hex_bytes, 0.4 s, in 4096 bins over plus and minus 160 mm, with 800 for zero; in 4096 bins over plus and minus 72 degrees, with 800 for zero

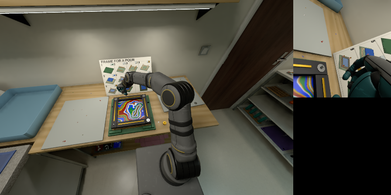R -178 530 505, 0 100 -1, -81 0 59, 19, tips 14 17 91, 14 62 92, 5 36 62. Base. Head -9 49. Camera 653, 0 75 66, 100 0 0

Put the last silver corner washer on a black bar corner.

42A39E80B7F67FAABCC22800800800800800800800800800800800800800800
